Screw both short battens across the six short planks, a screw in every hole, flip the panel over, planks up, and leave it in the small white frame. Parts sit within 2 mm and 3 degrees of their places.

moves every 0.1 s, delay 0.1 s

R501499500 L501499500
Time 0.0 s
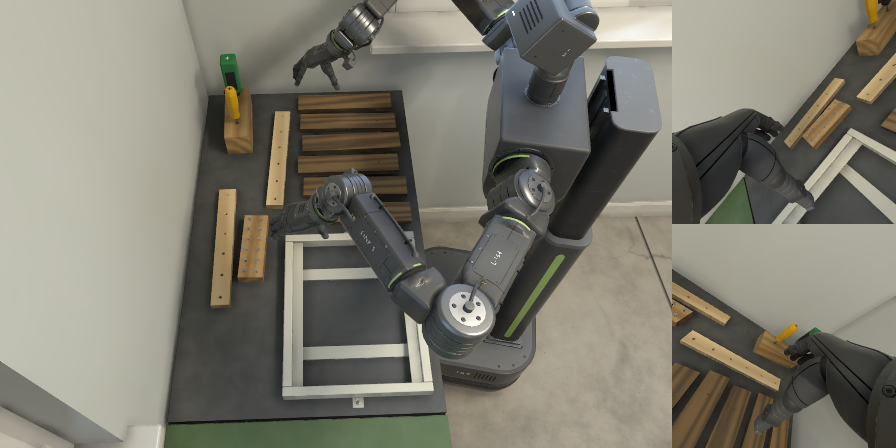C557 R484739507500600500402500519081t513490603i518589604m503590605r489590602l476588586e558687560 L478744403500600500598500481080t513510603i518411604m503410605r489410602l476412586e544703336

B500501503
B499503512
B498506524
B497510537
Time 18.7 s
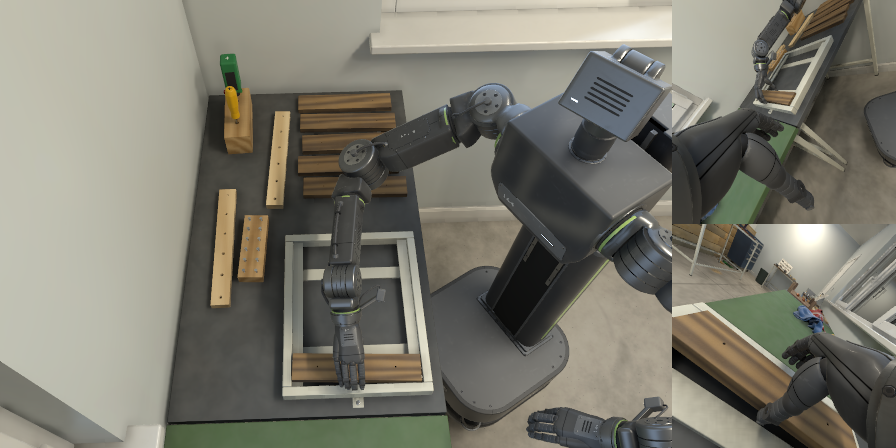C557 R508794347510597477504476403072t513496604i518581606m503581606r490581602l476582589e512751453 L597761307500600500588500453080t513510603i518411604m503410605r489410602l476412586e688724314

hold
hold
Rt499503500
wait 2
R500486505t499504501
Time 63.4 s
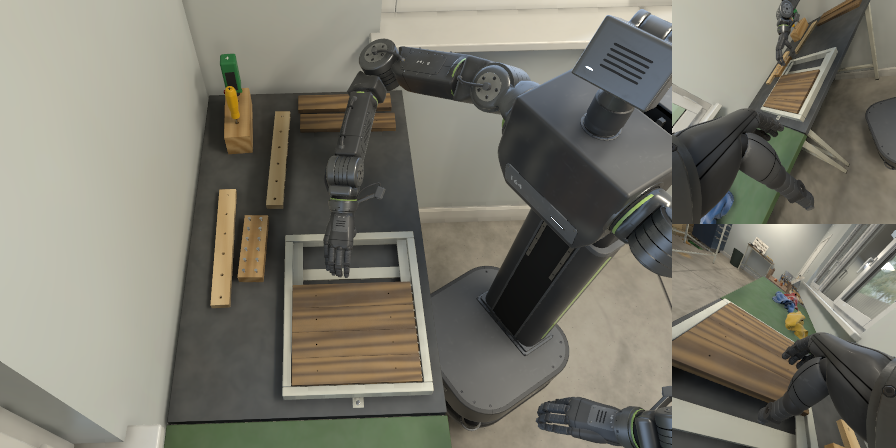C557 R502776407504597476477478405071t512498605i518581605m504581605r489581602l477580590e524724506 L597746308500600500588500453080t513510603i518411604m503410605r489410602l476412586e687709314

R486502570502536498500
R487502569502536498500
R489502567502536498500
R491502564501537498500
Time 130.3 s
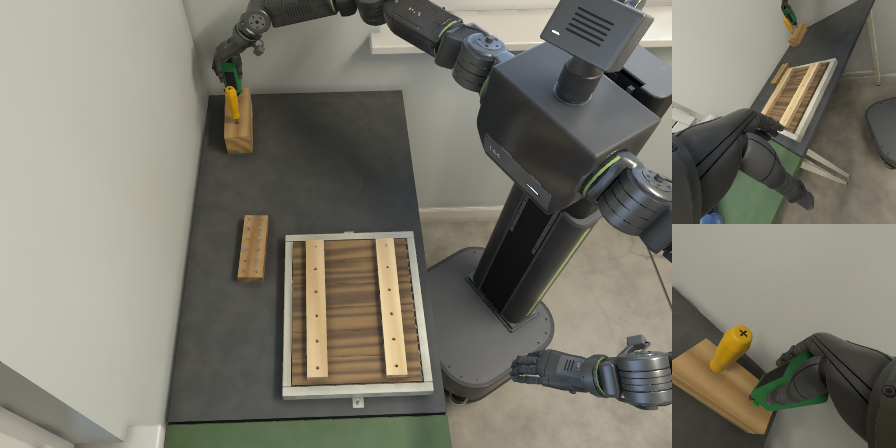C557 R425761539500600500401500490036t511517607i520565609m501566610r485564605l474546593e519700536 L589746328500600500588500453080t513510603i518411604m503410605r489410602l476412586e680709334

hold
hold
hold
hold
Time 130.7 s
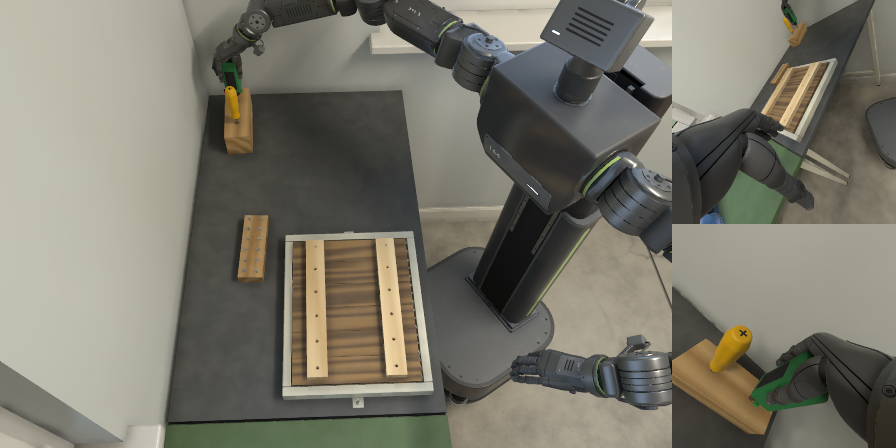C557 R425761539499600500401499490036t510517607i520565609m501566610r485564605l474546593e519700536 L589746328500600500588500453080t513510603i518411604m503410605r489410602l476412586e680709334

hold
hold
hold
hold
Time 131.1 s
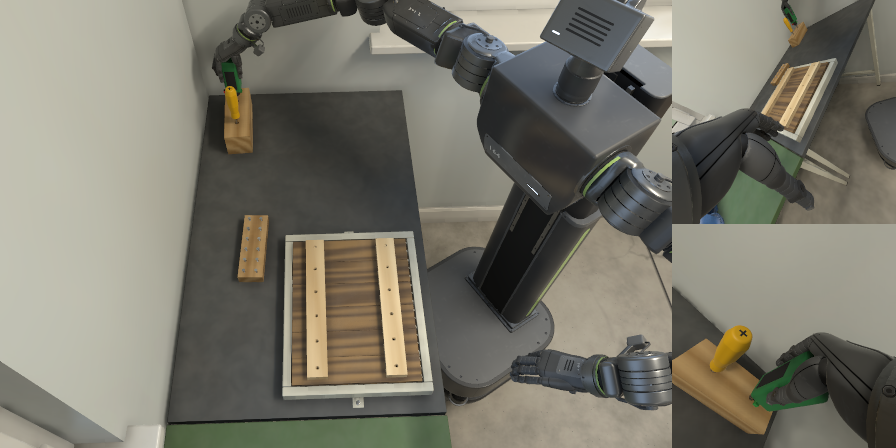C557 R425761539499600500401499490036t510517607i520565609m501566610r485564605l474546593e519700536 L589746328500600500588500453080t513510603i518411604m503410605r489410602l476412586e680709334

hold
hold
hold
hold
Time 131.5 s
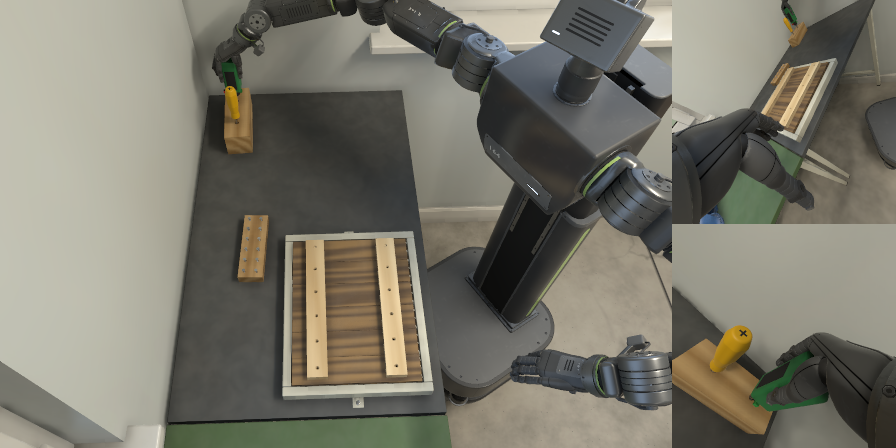C557 R425761539499600500401499490036t510517607i520565609m501566610r485564605l474546593e519700536 L589746328500600500588500453080t513510603i518411604m503410605r489410602l476412586e680709334

R501491501
R501480501
R501464501
R502450500
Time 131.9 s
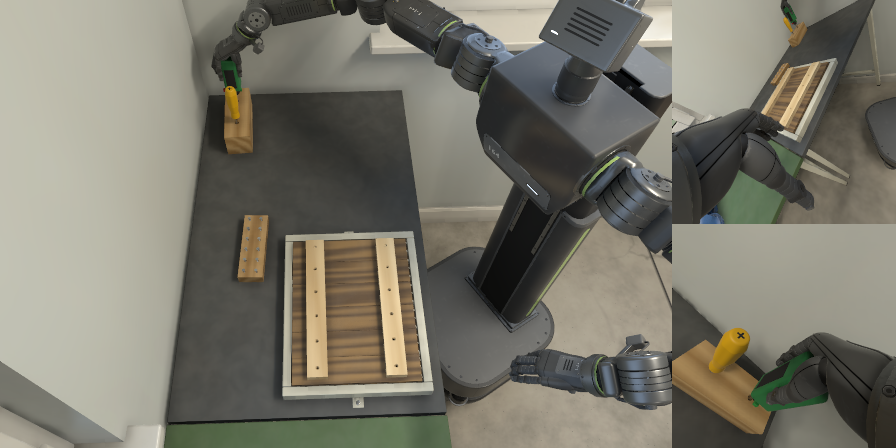C557 R424759539500600500401500490036t511517607i520565609m501566610r486564605l474546593e520700536 L589746328500600500588500453080t513510603i518411604m503410605r489410602l476412586e680709334

R505437497
R509433492
R520442479
R531455466
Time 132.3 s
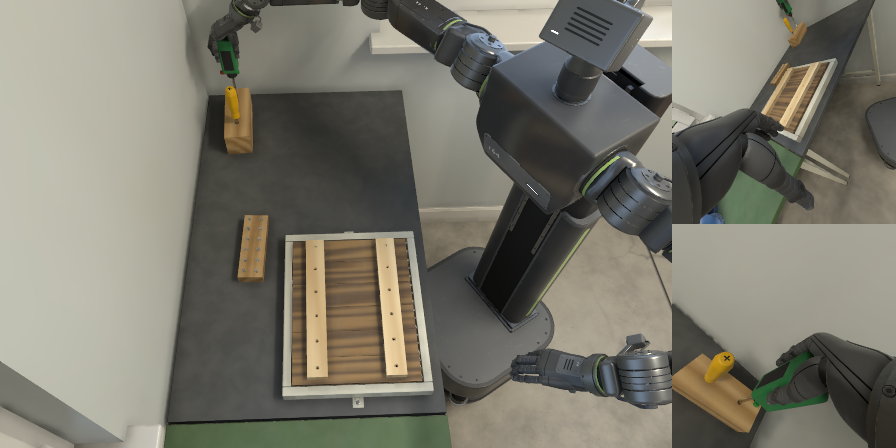C557 R426741538500600500401500490036t510517607i520565609m501566610r485564605l474546593e523698539 L589746328500600500588500453080t513510603i518411604m503410605r489410602l476412586e680709334

R536470451501500500500
R535480442
R528490434
R521497430
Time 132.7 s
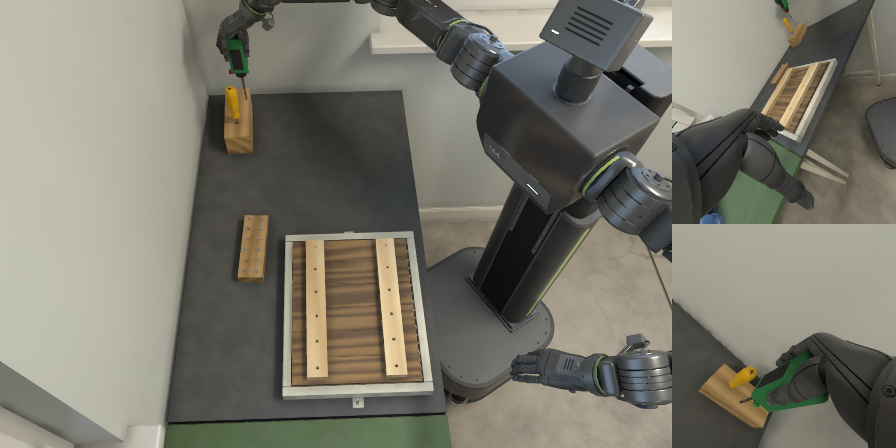C557 R435732524499600501400499490036t510517607i520565609m501566610r485564605l474546593e530701544 L589746328500600500588500453080t513510603i518411604m503410605r489410602l476412586e680709334

R514503427
R509507426
R506510426
R504511426
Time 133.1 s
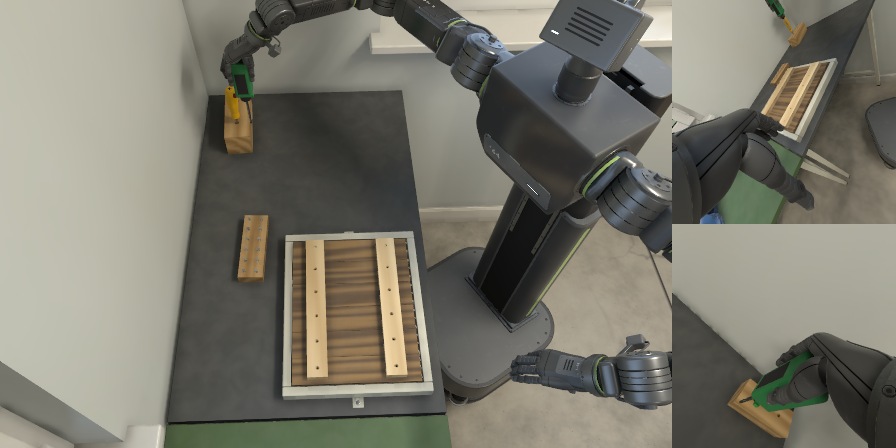C557 R439733502499600501400500490036t510517607i520565609m501566610r485564605l474546593e528700543 L589746328500600500588500453080t513510603i518411604m503410605r489410602l476412586e680709334

R504511427e469484474 Le501500500
R503511427e467483469
R503510428500500500500e467480465
R503510428
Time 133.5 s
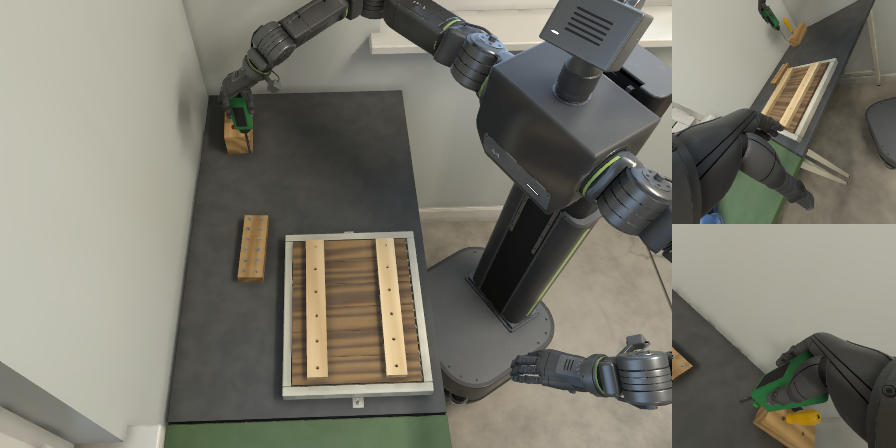C557 R440737479500600501400500490036t510517607i520565609m501566610r485564605l474546593e519695535 L589746328500600500588500453080t513510603i518411604m503410605r489410602l476412586e680709334

R503510428
R503512429
R503519434
R503526442
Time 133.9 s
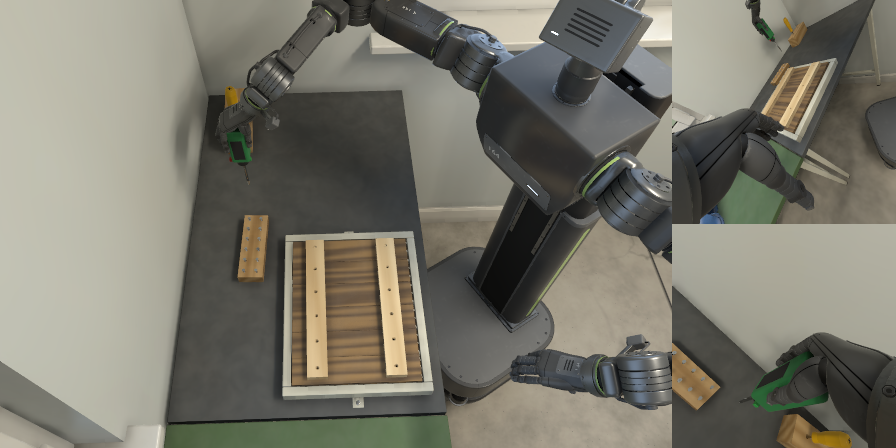C557 R440741457500600502400500490036t510517607i520565609m501566610r485564605l474546593e509690523 L589746328500600500588500453080t513510603i518411604m503410605r489410602l476412586e680709334

R502530459
R502529476
R501520490
hold
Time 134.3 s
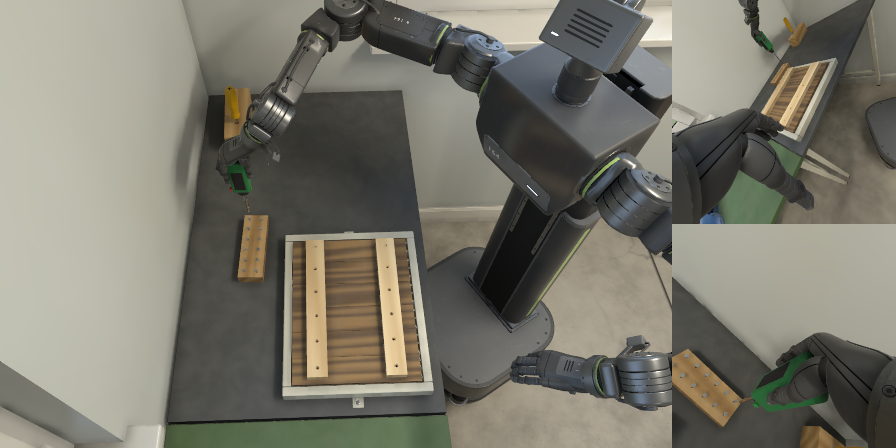C557 R441751443500600501400500490036t510517607i520565609m501566610r485564605l474546593e502691511 L589746327500600500588500453080t513510603i518411604m503410605r489410602l476412586e680709335

R501503501
hold
hold
hold
hold
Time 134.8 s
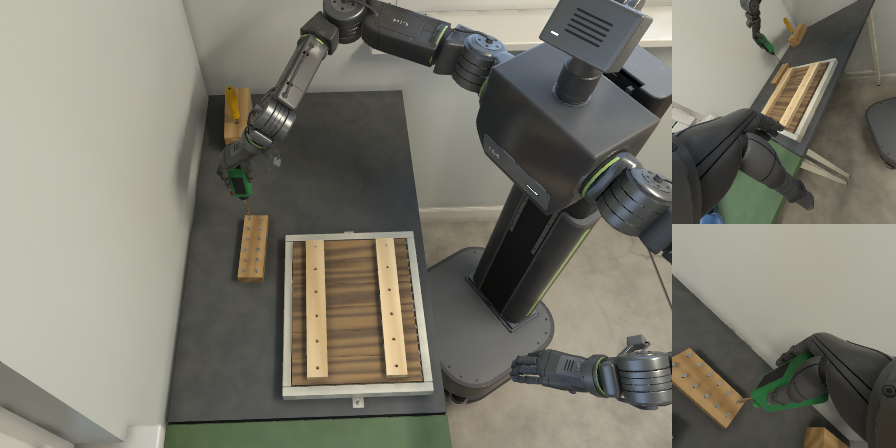C557 R441753443500600501400500490036t510517607i520565609m501566610r485564605l474546593e501692510 L589746328500600500588500453080t513510603i518411604m503410605r489410602l476412586e680709335

hold
R502498500
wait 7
R501498501501500501500
R500498501
R500499501e500497499
R500500500500500501500e500497499
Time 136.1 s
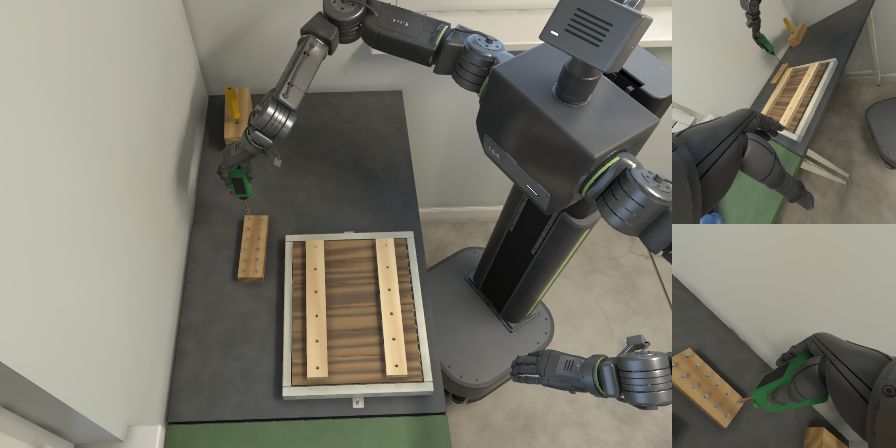C557 R441753443499600502400500490036t510517607i520565609m501566610r485564605l474546593e501692510 L589746328500600500588500453080t513510603i518411604m503410605r489410602l476412586e680709335

R501501500e499497497
R501503500
R501503501
R501504501
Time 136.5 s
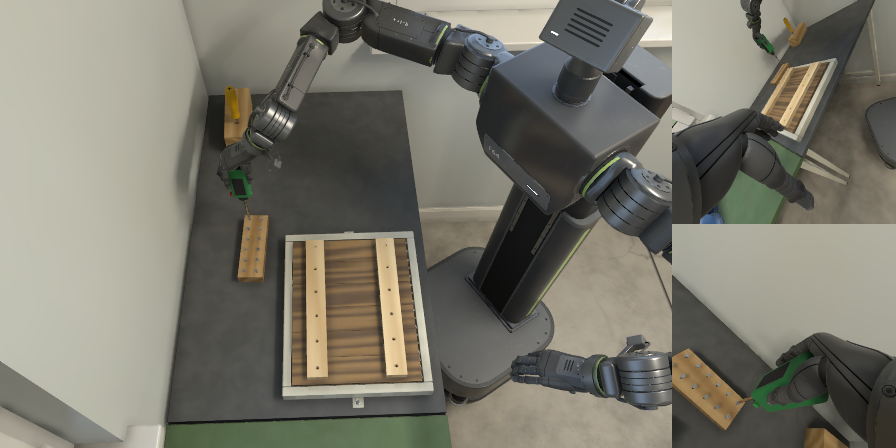C557 R441753443499600502400499490036t510517607i520565609m501566610r485564605l474546593e501691509 L589746328500600500588500453080t513510603i518411604m503410605r489410602l476412586e680709335

R502505501
R502507501
R502507501
hold
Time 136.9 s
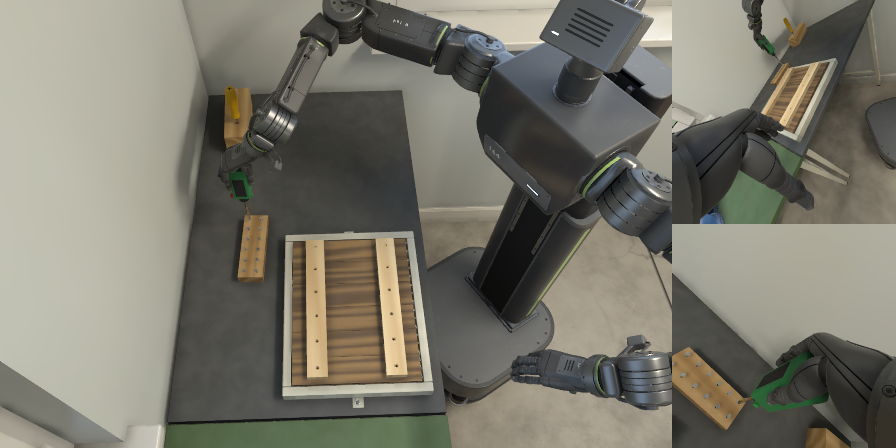C557 R441755443498600502400499490036t510517607i520565609m501566610r485564605l474546593e501692509 L590746328500600500588500453080t513510603i518411604m503410605r489410602l476412586e680709335

R501505501
hold
R500502501
R500499502
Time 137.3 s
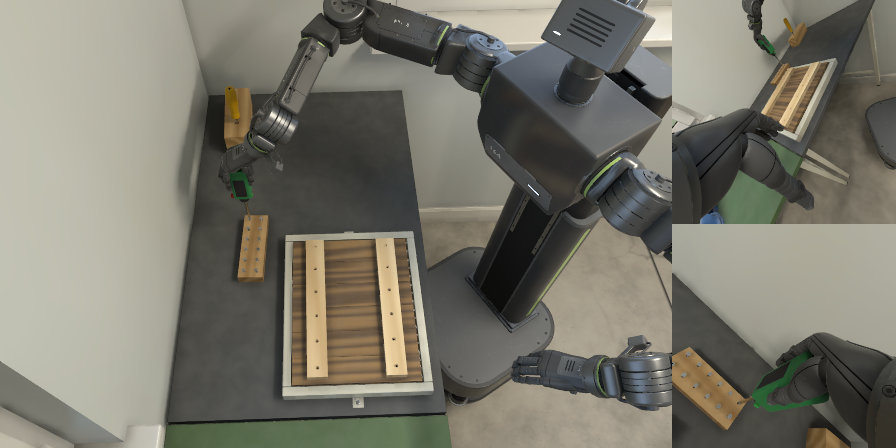C557 R441755443498600502401498490036t509517607i520565609m501566610r485564605l473546593e501692509 L590746328500600500588500453080t513510603i518411604m503410605r489410602l476412586e680709334

R501495502
R501490502
R501482501
R502473501
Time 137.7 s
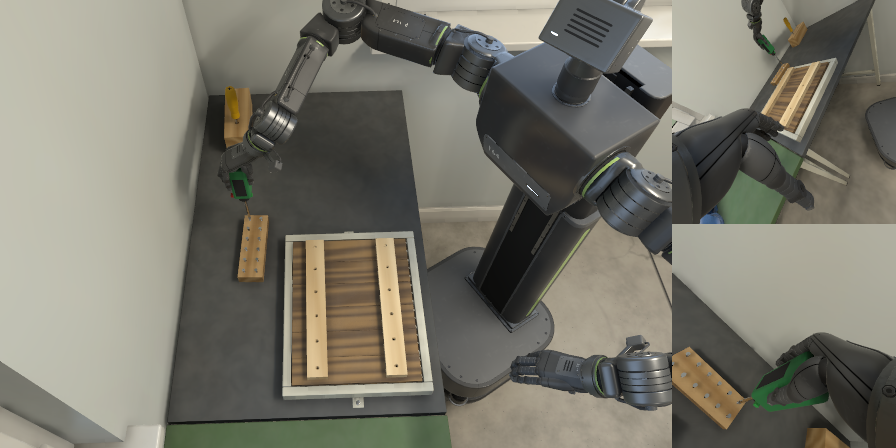C557 R441754443499600502400499490036t509517607i520565609m501566610r485564605l473546593e501692509 L589746328500600500588500453080t513510603i518411604m503410605r489410602l476412586e680709334

R502465501
R502460499
R505462491500499500500
R510468480500498500500e497486488
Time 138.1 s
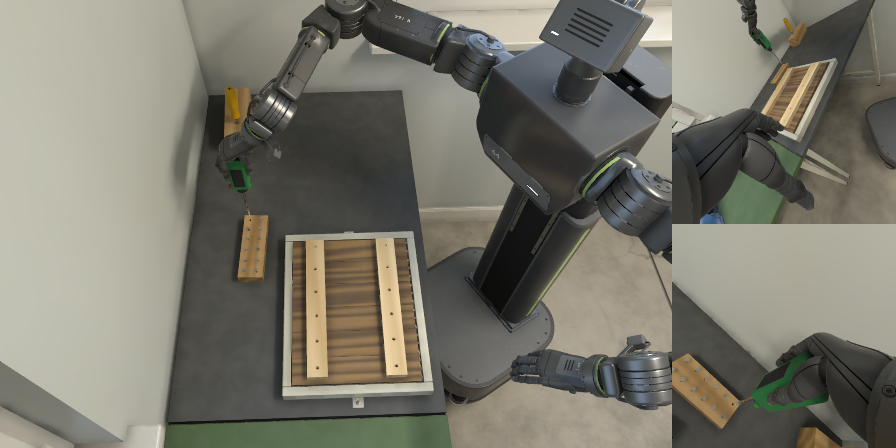C557 R441744443499600502400499490036t509517607i520565609m501566610r485564605l473546593e502689511 L589746328500600500588500453080t513510603i518411604m503410605r489410602l476412586e680709335

R518478464500496500500e493486477
R524487450500495500500e490488468
R529494441500494500500e489489461
R531498436500494500500e489491455
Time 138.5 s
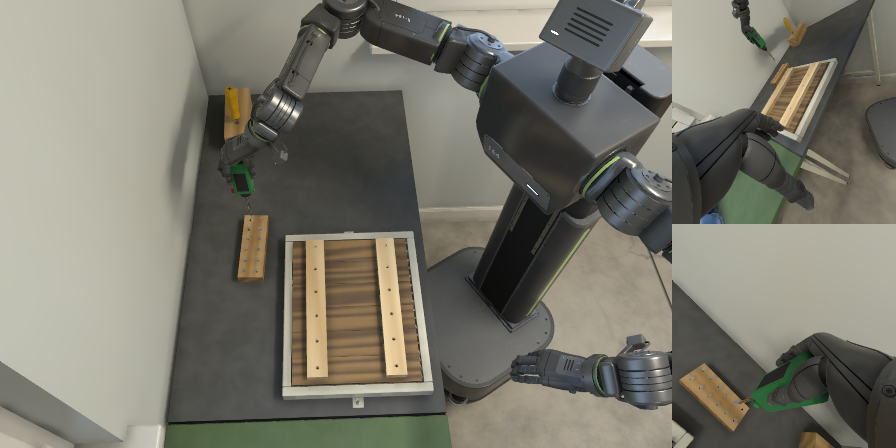C557 R446737432499600501401499486036t509517607i520565609m501566610r485564605l473546593e501685506 L589746328500600500588500453080t513510603i518411604m503410605r489410602l476412586e680709335

R532499435500493500500e490492451
R533499435500493500500e492494449
R533498435500493500500e495492446
R533499435500493500500e499488443
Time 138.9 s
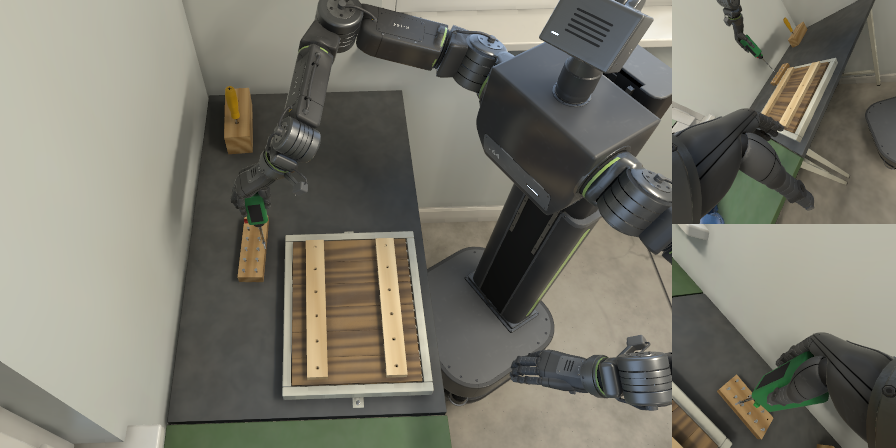C557 R456738411499600502402499479036t509517607i520565609m501566610r485564605l473546593e497683491 L589746328500600500588500453080t513510603i518411604m503410605r489410602l476412586e680709335

R532499435500493500500e502489441
R532498435500493500500e505492441
R532498435499493500500e508495441
R532498435499493501500
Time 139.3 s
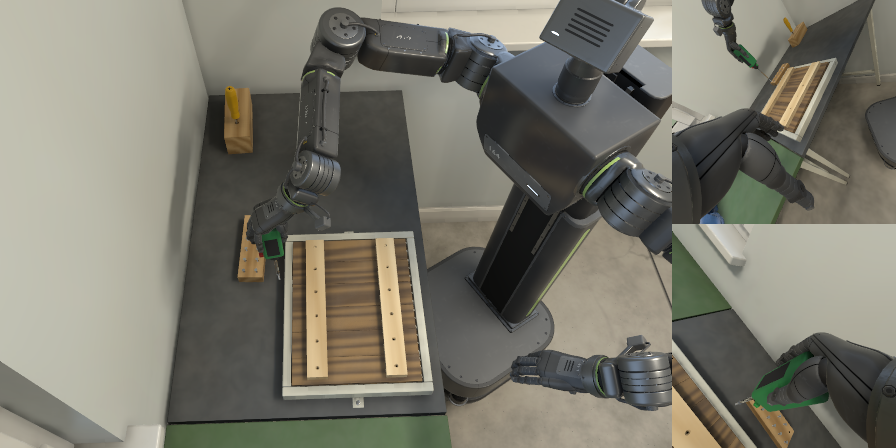C557 R467738388499600502404499471036t509517607i520565609m501566610r485564605l473546593e498679469 L589746327500600500588500453080t513510603i518411604m503410605r489410602l476412586e680709335

R532499435499493501500
R532499436500494500500
R532499436500494500500
R532498436499493500500e525509441
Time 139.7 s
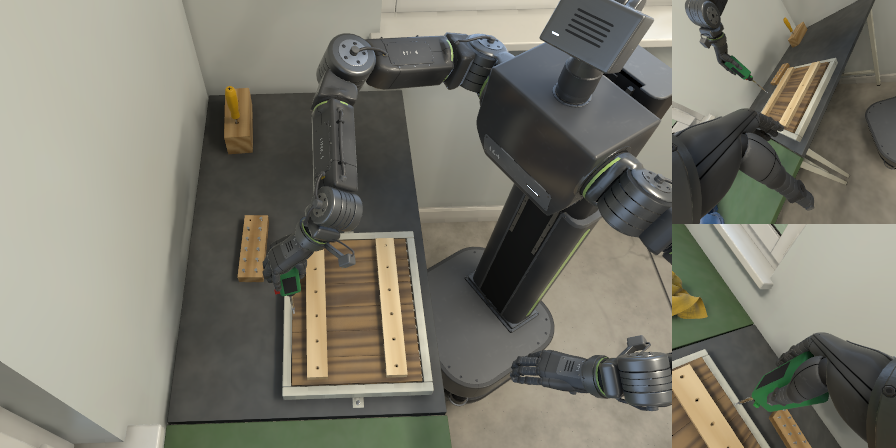C557 R476738367499600502406499465036t509517607i520565609m501566610r485564605l473546593e503681450 L589746327500600500588500453080t513510603i518411604m503410605r489410602l476412586e680709335

R532498438499493500500e529509442
R530499442499493501500e530514446
R524503454e525522457
R516507468499497501500e518524469
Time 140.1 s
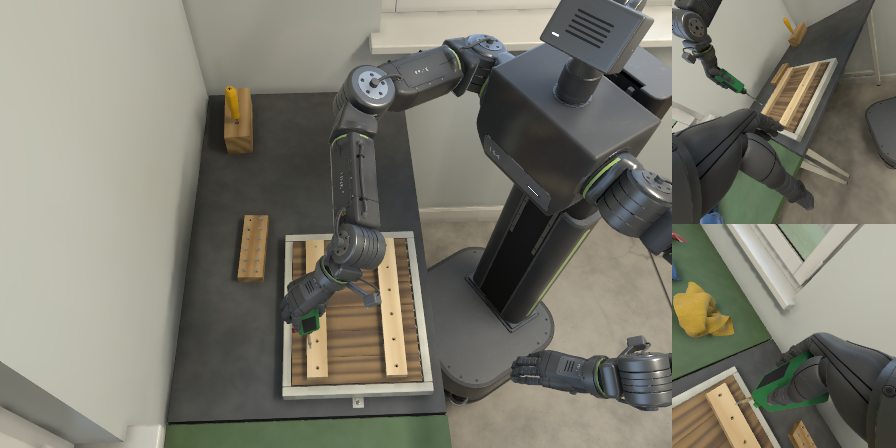C557 R485738350499600502409499459036t509517607i520565609m501566610r485564605l473546593e509683437 L590746327500600500588500453080t513510603i518411604m503410605r489410602l476412586e680709335

R508507483e510520482
R503504494
hold
R501499502500500500500
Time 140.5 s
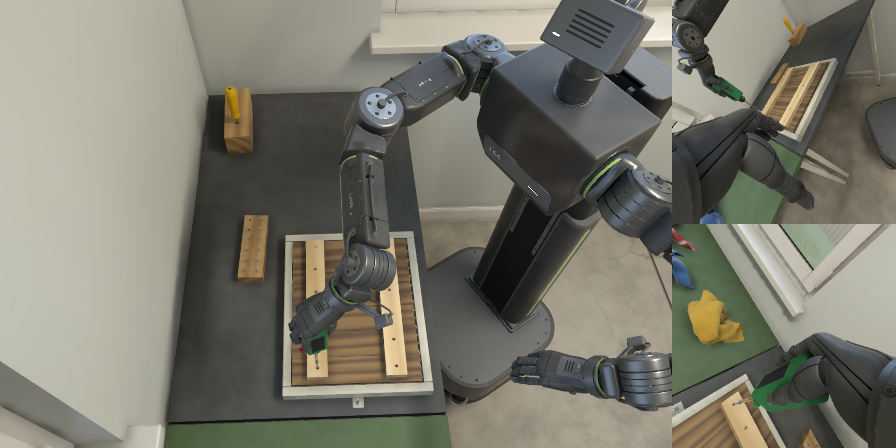C557 R488740343498600501410499457036t509517607i520565609m501566610r485564605l473546593e514689430 L589746327500600500588500453080t513510603i518411604m503410605r489410602l476412586e680709335

hold
hold
hold
hold
hold
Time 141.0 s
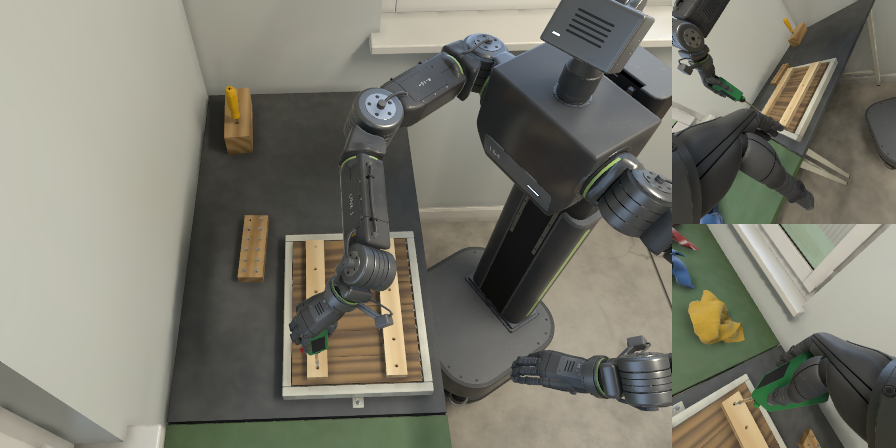C557 R488740343498600501410499457036t509517607i520565609m501566610r485564605l473546593e514689430 L589746327500600500588500453080t513510603i518411604m503410605r489410602l476412586e680709335

hold
R500498503
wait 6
R500500502
R500501502499500500500
R500502502e499508500
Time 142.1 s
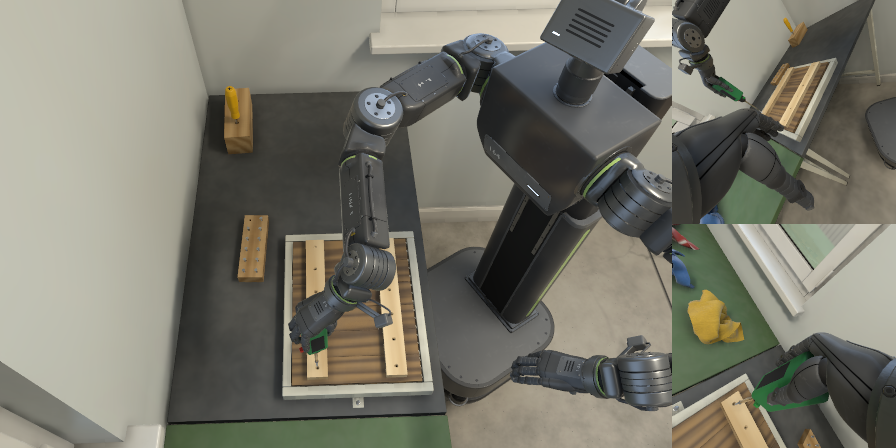C557 R488741344498600501410499457036t509517607i520565609m501566610r485564605l473546593e513690430 L589746327500600500588500453080t513510603i518411604m503410605r489410602l476412586e680709335

R501502502e499510500
R501505502
R501508502
R502510502
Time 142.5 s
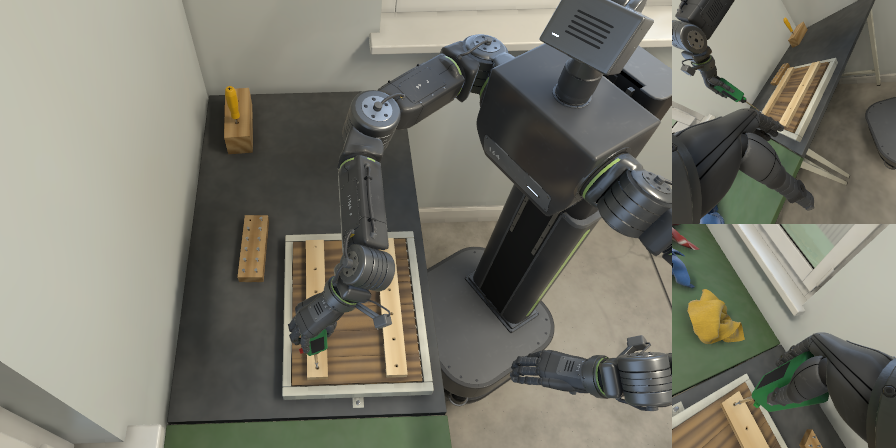C557 R487742344498600501410499457036t509517607i520565609m501566610r485564605l473546593e513692430 L589746327500600500588500453080t513510603i518411604m503410605r489410602l476412586e680710335

R502511503
R502510503
R501509503e499512501
R501507502 Le499498499
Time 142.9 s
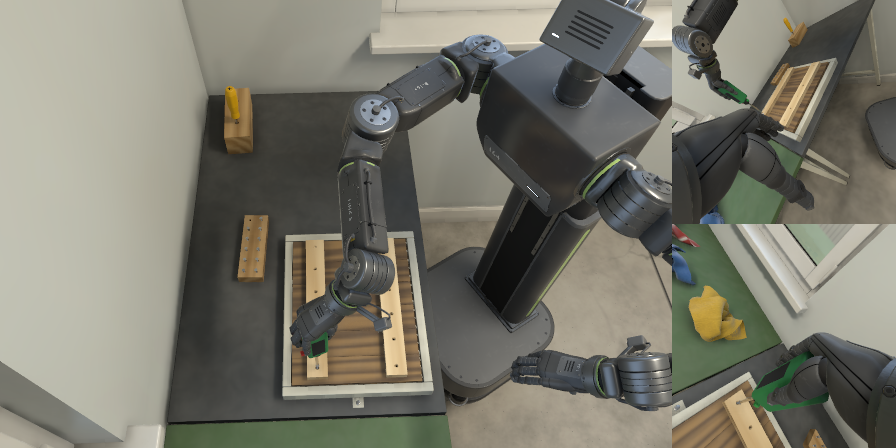C557 R488746344498600500410499457036t509517607i520565609m501566610r485564605l473546593e512694431 L589746327500600500588500453080t513510603i518411604m503410605r489410602l476412586e680710335

R501506502
R501507502
R501507502
R500508502
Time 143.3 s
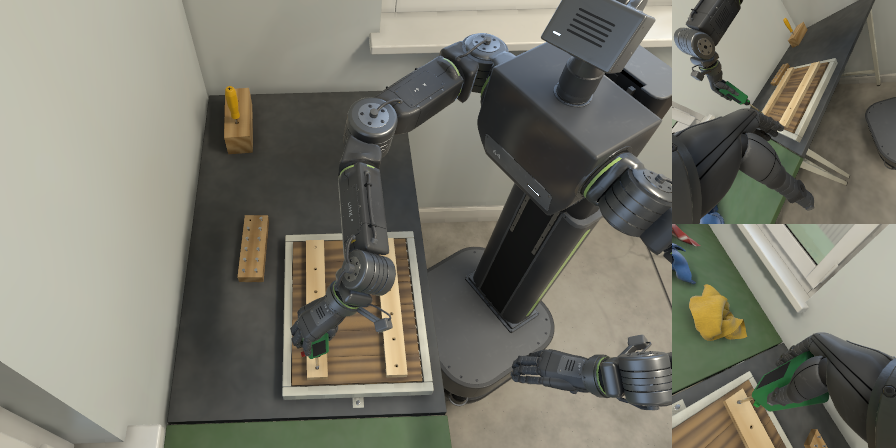C557 R488747344498600500410498457036t509517607i520565609m501566610r485565605l473546593e512697431 L590746328500600500588500453080t513510603i518411604m503410605r489410602l476412586e680709334

R500508502
R500508502
hold
hold
